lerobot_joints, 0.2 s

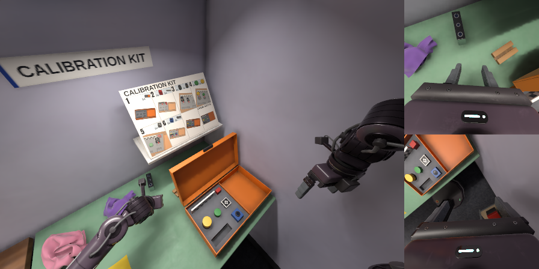R joints 23 124 -23 131 -71 26 122, 303 -412 323, 0 0 -100, 0 -100 0, 110. L joints -3 35 -28 116 -15 -67 59, 473 168 93, 56 1 -83, 3 -100 1, 48. Torso joints 798. Base. Head -9 39. Camera 138 -14 741, 77 -12 -63, -15 -99 0
{"right_j1.pos": 22.8, "right_j2.pos": 124.4, "right_j3.pos": -22.8, "right_j4.pos": 131.2, "right_j5.pos": -70.8, "right_j6.pos": 25.8, "right_j7.pos": 121.9, "right_grip.pos": 100, "left_j1.pos": -3.2, "left_j2.pos": 35.0, "left_j3.pos": -28.5, "left_j4.pos": 116.3, "left_j5.pos": -15.2, "left_j6.pos": -66.7, "left_j7.pos": 59.1, "left_grip.pos": 44, "t1.pos": 798.2, "forward.pos": 0.0, "left.pos": 0.0, "turn_left.pos": 0.0, "pan.pos": -8.6, "tilt.pos": 38.9}

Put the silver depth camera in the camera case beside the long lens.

{"right_j1.pos": 22.8, "right_j2.pos": 124.4, "right_j3.pos": -22.8, "right_j4.pos": 131.2, "right_j5.pos": -70.8, "right_j6.pos": 25.8, "right_j7.pos": 121.9, "right_grip.pos": 100, "left_j1.pos": 0.8, "left_j2.pos": 32.9, "left_j3.pos": -28.4, "left_j4.pos": 110.9, "left_j5.pos": -12.6, "left_j6.pos": -68.5, "left_j7.pos": 59.9, "left_grip.pos": 44, "t1.pos": 798.2, "forward.pos": -0.2, "left.pos": 0.0, "turn_left.pos": 0.0, "pan.pos": -8.6, "tilt.pos": 38.9}
